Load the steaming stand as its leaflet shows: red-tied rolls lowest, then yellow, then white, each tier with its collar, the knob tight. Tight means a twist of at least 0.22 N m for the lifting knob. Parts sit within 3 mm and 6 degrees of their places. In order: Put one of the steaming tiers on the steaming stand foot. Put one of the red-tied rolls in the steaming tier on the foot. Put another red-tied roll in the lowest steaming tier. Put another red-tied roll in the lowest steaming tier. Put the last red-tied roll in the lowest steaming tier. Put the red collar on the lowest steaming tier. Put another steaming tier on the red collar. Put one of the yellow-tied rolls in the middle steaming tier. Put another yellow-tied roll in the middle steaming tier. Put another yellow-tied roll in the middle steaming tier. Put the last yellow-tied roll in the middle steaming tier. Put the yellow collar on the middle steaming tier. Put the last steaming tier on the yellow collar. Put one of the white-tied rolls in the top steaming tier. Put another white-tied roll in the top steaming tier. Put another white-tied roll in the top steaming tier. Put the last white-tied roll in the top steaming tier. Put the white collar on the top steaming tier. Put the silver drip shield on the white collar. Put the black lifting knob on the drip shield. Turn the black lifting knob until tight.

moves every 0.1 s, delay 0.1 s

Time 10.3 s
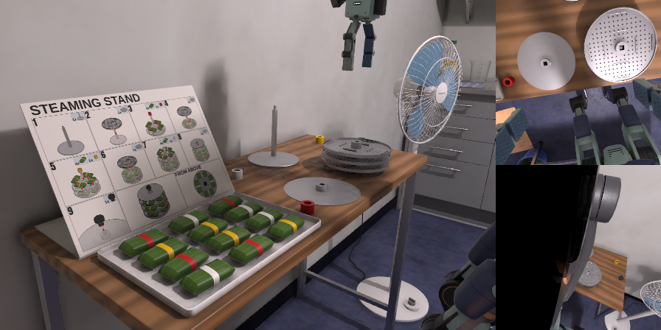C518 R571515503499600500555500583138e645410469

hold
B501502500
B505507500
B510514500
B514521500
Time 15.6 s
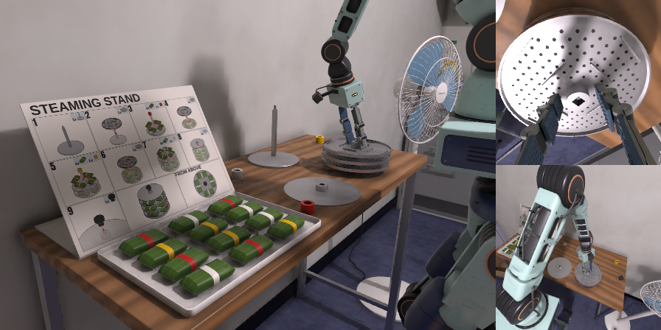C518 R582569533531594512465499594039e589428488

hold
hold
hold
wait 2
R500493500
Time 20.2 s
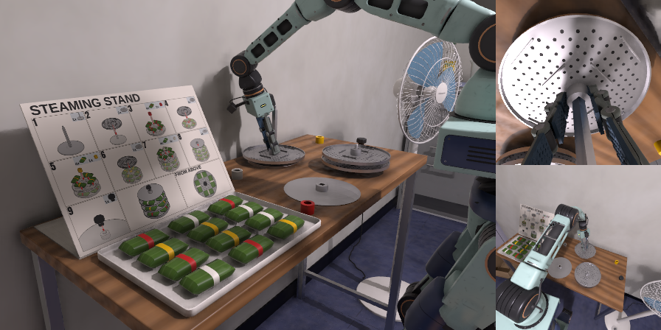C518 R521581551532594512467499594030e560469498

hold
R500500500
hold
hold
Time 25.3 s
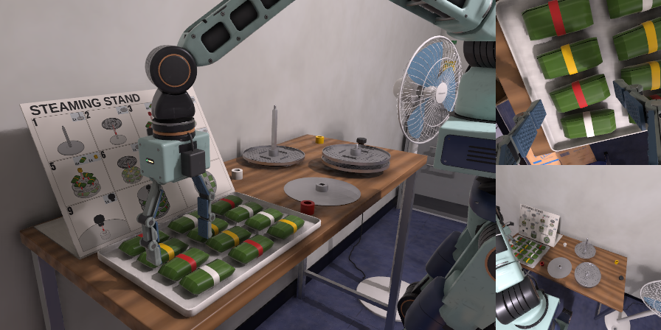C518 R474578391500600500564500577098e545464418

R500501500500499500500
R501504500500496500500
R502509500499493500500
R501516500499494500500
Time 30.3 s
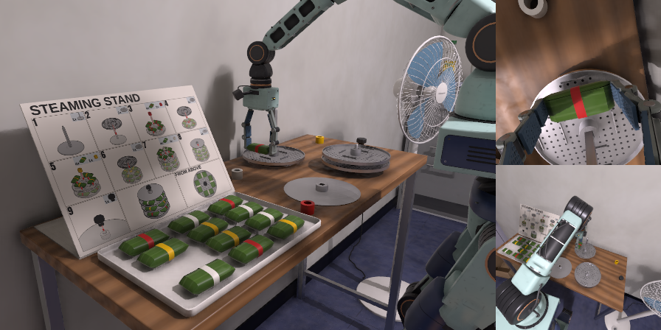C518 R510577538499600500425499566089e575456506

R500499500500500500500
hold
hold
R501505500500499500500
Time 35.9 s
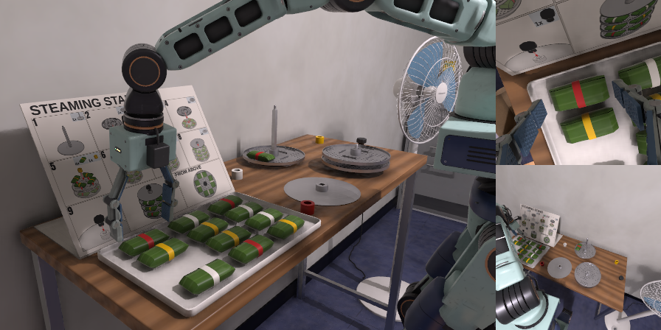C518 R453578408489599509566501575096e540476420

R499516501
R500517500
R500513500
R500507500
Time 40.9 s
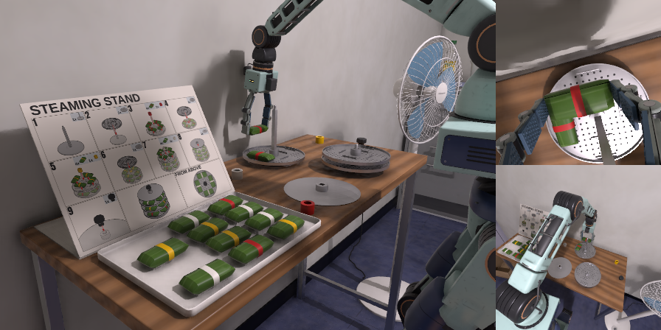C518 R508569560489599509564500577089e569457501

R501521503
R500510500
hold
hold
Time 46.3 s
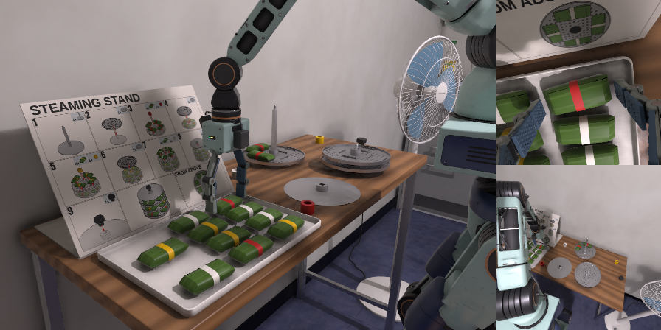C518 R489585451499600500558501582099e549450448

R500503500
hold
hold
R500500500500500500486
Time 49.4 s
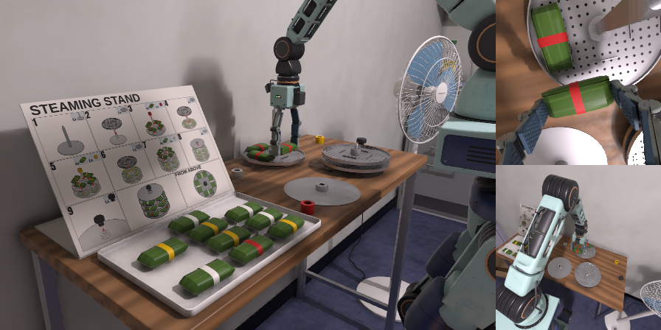C518 R531573531499600500562500578089e575439490

R512508525
R506510511
R502507502
R500502500
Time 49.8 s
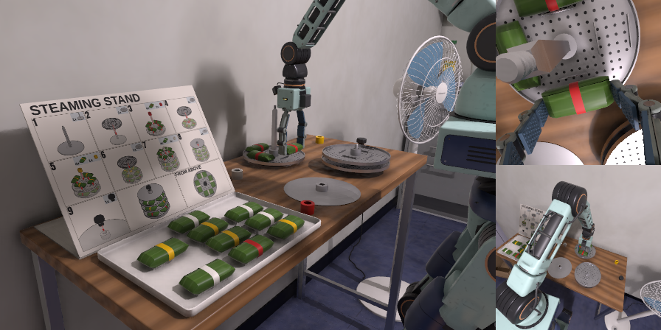C518 R535577540499600501564500577089e578443497

hold
hold
R500505500
R500510500499500500500
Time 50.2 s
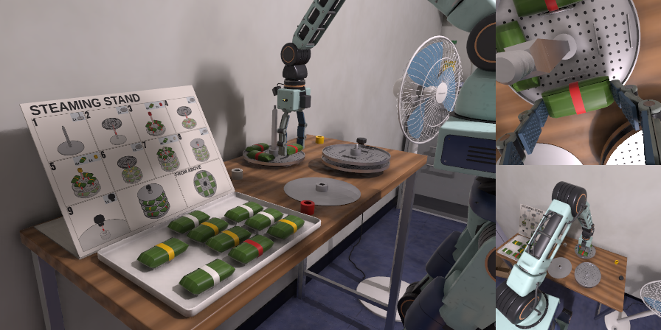C518 R535578540499600501564500577089e577443497

R500511500
R500509500
R499505500
R500503500500500500514
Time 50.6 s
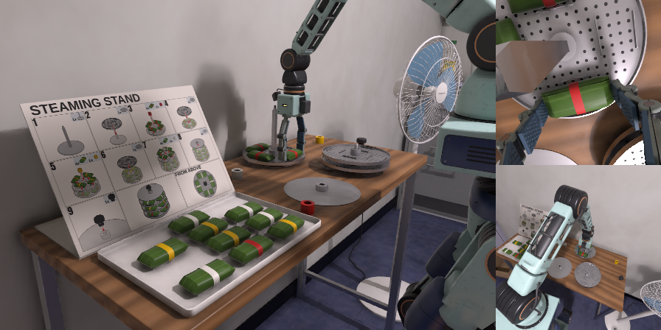C518 R535582540499600500564500577089e576446498

R500502500500500500507
hold
hold
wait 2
R500493500
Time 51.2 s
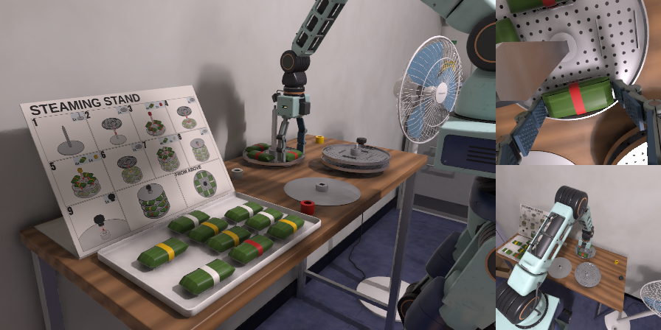C518 R535582540499600500564500577096e576446499

R500486498
R498484490
R495486480
R491490465
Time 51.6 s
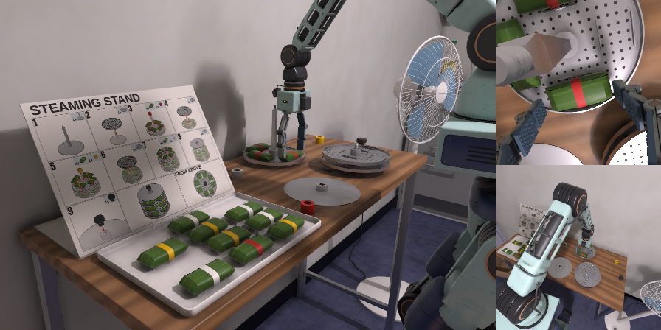C518 R535577537499600500564501577096e577441494

R488494454500501500500
R487496447
R487497446
R487497445
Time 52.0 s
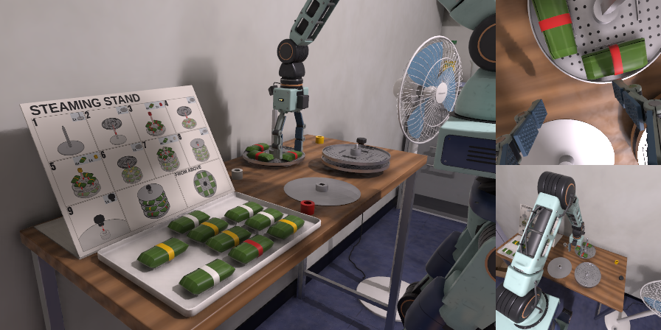C518 R530574517499600500564500577096e574435482

R487498445
R486498446
R486499445
R487499446
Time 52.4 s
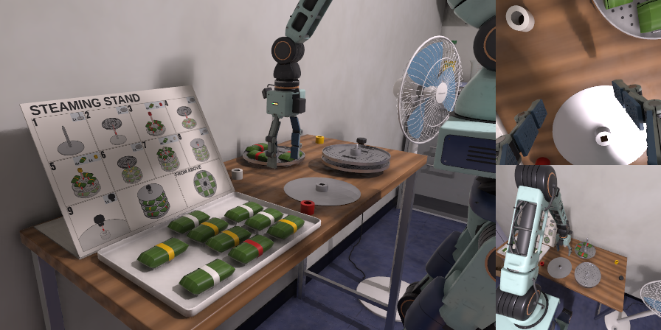C518 R525573496499600500564500577096e571432472

R487499445
R487500446
R486500445
R486500446500501500500
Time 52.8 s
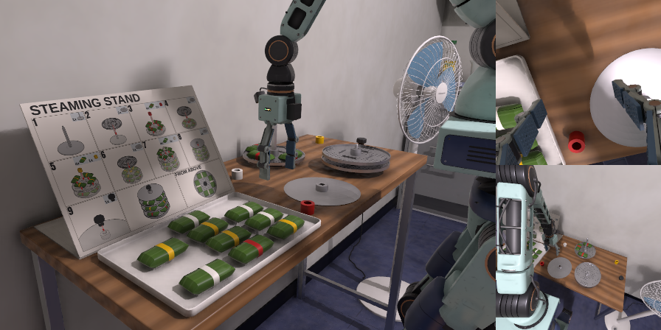C518 R519573472499600500564501577096e567430459

R487500445
R487500446
R486501445
R487502446
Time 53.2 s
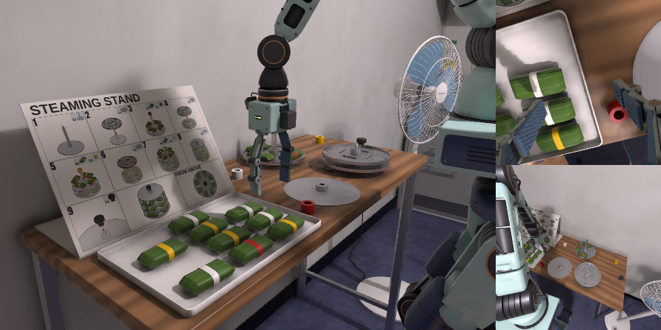C518 R513573448499600500565500576096e564431445

R487501446
R486502445
R487503447
R488504449
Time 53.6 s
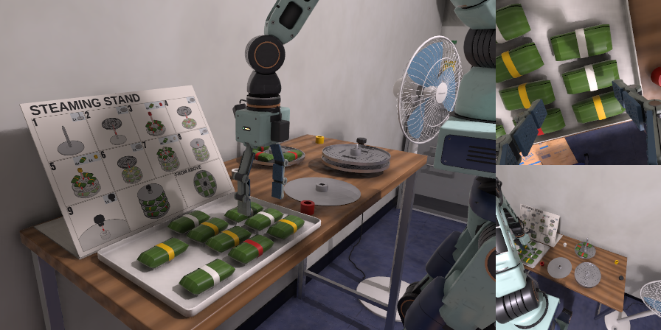C518 R507574421500600500565500576096e561436428

R489505454
R492507468
R495508483
R498505494
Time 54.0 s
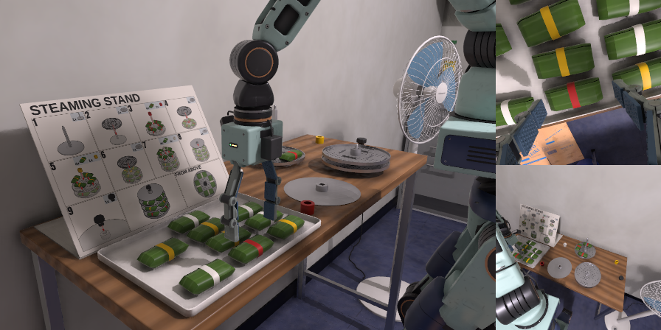C518 R503577404500600500565500576096e559441420

hold
hold
hold
hold
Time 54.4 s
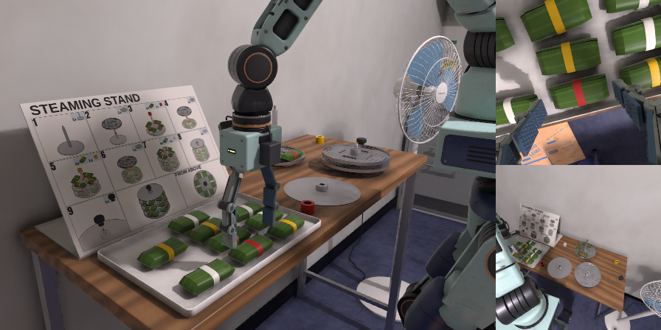C518 R503577403499600500565501576096e559441420

R500506501500501500500
R500513501
R500517501500501500500
R499517500
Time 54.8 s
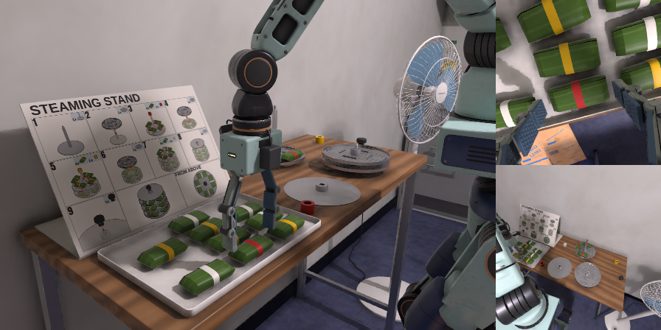C518 R503580404500600500566501575096e557443420

R500513500
R499507500
R500503500
hold
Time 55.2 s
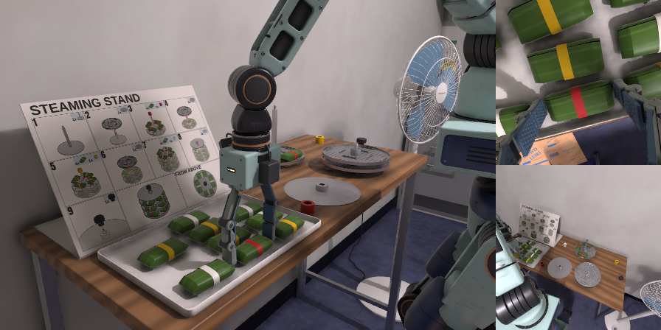C518 R503586404499600500566501575096e555446419

hold
R500499500500500500490
hold
R500500500
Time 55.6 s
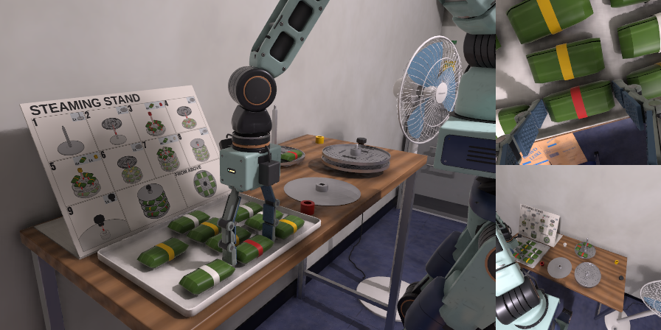C518 R503586404499600500566501575093e555446419

hold
hold
R500501500500500500495
hold
hold
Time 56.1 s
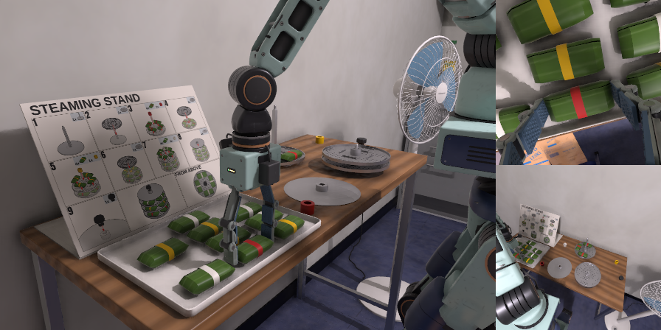C518 R503586404499600500566501575089e555446419

R500494500
R500486501
R501478507
R503475515
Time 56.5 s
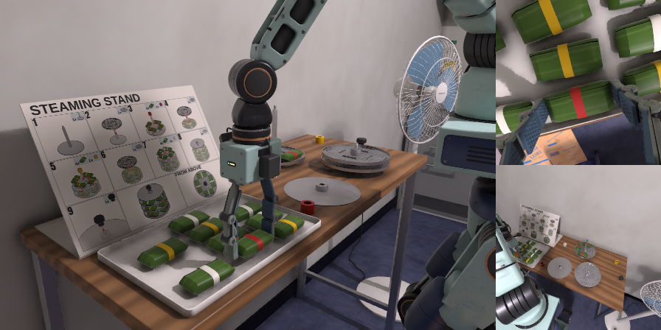C518 R503582404499600500566501575089e556444419

R508477529
R511481541
R513486548500504499500
R515490549500508499500
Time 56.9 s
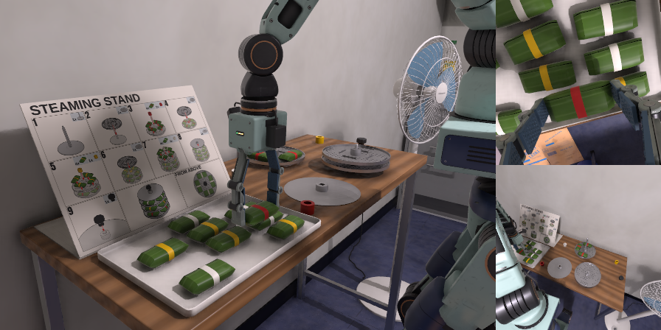C518 R507572421499600499568501574089e563434430

R517492550500510500500
R519493551500512500500
R520494550500512499500
R520495549501512499500
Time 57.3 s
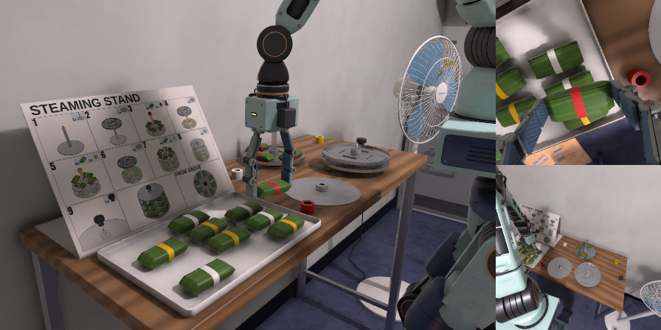C518 R514569440499600499578502563089e567429438

R521496549501513499500
R522497549500513500500
R522497550500513500500
R523498549501513499500
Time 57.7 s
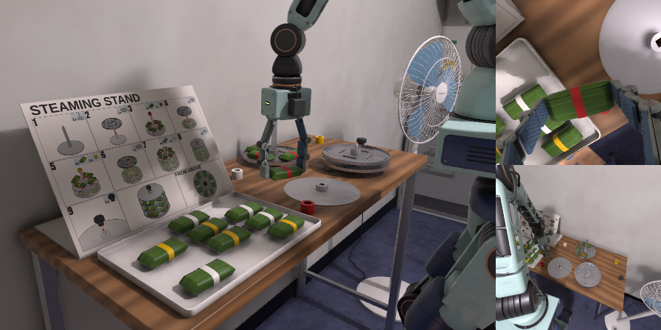C518 R524567465499600499589502545089e572425451

R523498548501513499500
R522499548500513500500
R522499550500514500500
R521500550501514500500
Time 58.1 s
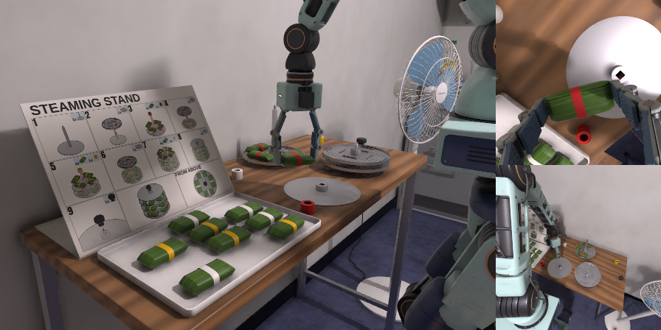C518 R532567483499600499596501529089e575424458

R520501549501514500500
R519501550500514499500
R517501551500515499500
R515501551501515500500
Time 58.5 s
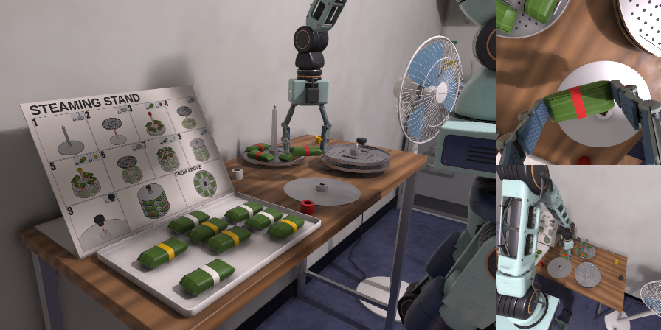C518 R542567508500600499600500504089e577426470

R512502552501515500500
R509503552501516500500
R504504553501516500500
R500504554501517500500
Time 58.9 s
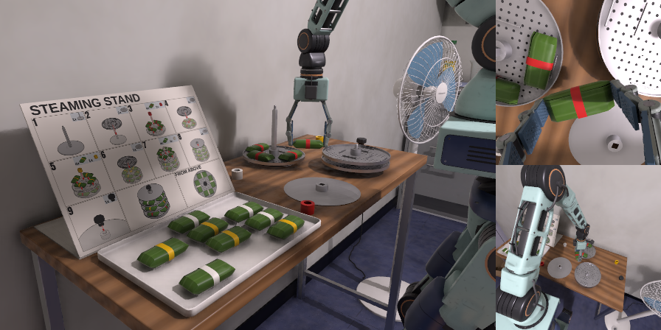C518 R546568528500600500599500483089e577430478

R495505553501517500500
R489506551501517501500
R482507548501518501500
R478508544501518500500
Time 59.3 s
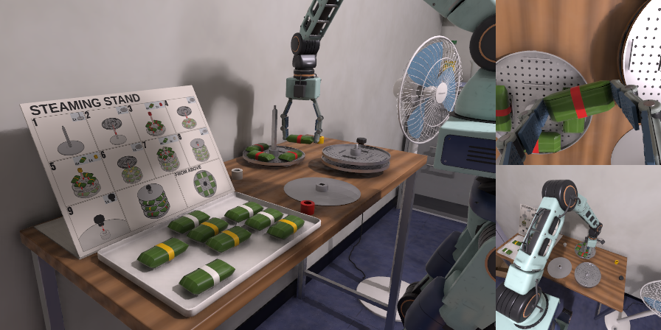C518 R543571551500600500591500458089e572441490

R477510534501516500500
R481511524501515501500
R489511513501510501500
R495510505501505501500
